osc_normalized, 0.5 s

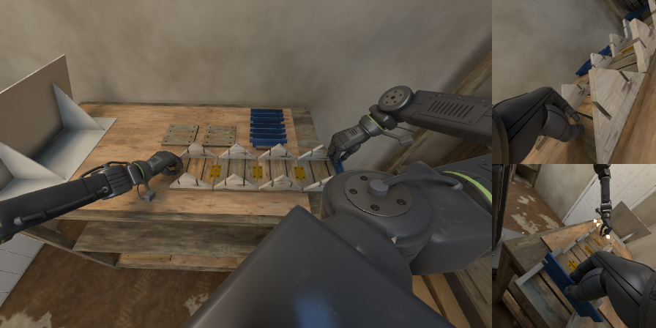R 175 -519 89, -1 0 -100, 56 83 -1, 0, tips 12 33 105, 18 46 106, 3 44 105, -11 40 103, -23 40 92. L 535 -163 37, 10 -41 -91, -22 88 -42, 0, tips 13 -30 104, 13 -49 105, 5 -37 62, -8 -34 56, -18 -33 50. Base. Head -44 50. Camera 106 -56 526, 46 -44 -77, -70 -72 0

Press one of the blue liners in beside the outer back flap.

[-0.002, 0.005, -0.054, -0.019, -0.016, 0.000, 0.99, 0.000, 0.000, 0.000, 0.000, 0.000, 0.000, 0.000, 0.000, 0.000, 0.000, 0.000, 0.000, 0.000, 0.000, 0.000, 0.000, 0.000, 0.000, 0.000, 0.000, 0.000, 0.59, 0.000, 0.000, 0.000, 0.000, 0.000, 0.000, 0.000, 0.000, 0.000, 0.000, 0.000, 0.000, 0.000, 0.000, 0.000, 0.000, 0.000, 0.000, 0.000, 0.000]
